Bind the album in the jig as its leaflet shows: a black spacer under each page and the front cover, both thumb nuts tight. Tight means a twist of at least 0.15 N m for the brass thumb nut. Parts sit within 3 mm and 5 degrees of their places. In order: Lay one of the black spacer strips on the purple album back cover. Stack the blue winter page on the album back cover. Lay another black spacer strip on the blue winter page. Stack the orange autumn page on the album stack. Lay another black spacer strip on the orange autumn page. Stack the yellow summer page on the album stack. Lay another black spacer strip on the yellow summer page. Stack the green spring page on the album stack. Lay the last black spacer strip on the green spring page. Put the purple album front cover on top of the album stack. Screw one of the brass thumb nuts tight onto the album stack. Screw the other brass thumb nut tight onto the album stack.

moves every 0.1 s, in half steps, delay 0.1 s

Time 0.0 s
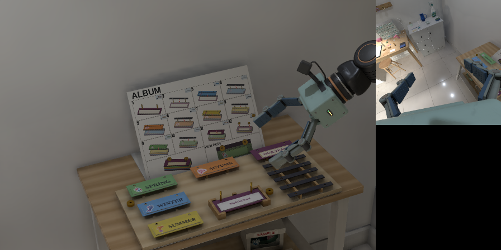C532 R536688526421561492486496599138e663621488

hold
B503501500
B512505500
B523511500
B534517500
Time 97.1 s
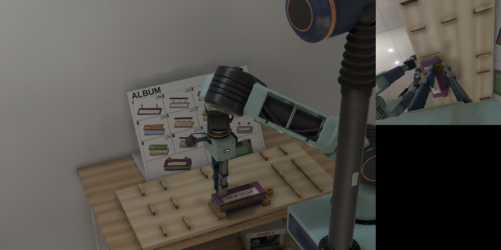C532 R513782613500600500479500598021e518666539

R500504500501614498500e484534480
R500504500501610498500
R500504500501600498500e487530483
R500504500500580500500
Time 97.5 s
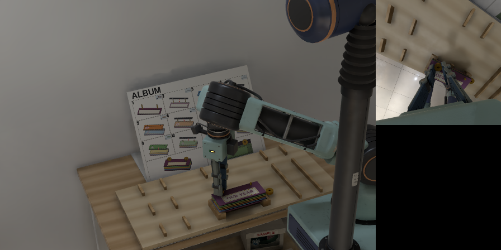C532 R513782613500600500559500581021e515672535

R500504500500554500500
R500504500501522498500
hold
R500502500500500500500
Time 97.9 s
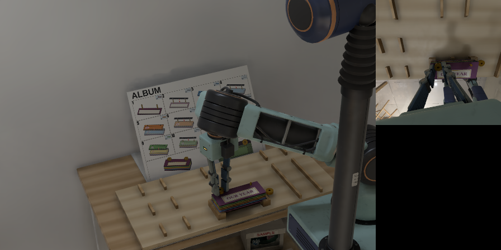C532 R513782613500600500582500558021e515674534

hold
R500502500500500500514
hold
hold
hold
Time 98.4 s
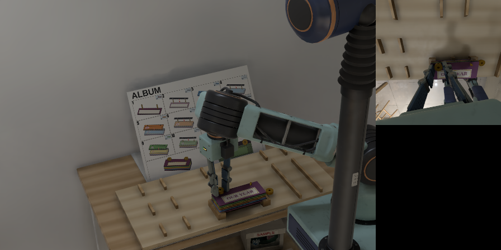C532 R513782613500600500582500558036e515674534

R500500500500484500500e499502502
R500498500500460500500
R502498501500432500500
R502498501500408500500e510478514
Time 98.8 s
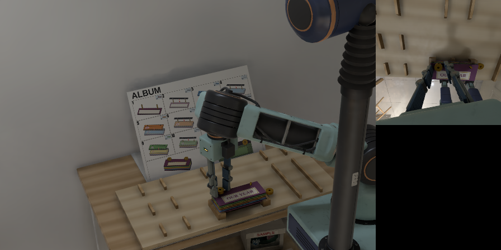C532 R513782613500600500568500573036e515672535

R502498501498394499500
R500500500500388500500e513474517
R499500502499390502500
R500500500499390502500e513472520
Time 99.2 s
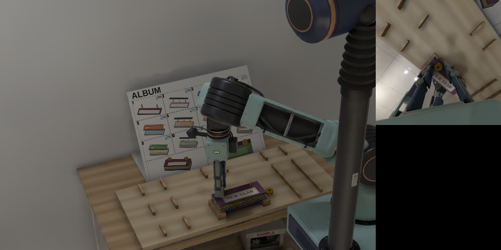C532 R514782613500600500495500600036e518666539

R499500502500392500500
R500500500500390500500
R499498502500388500500e520470525
R501498503500390500500
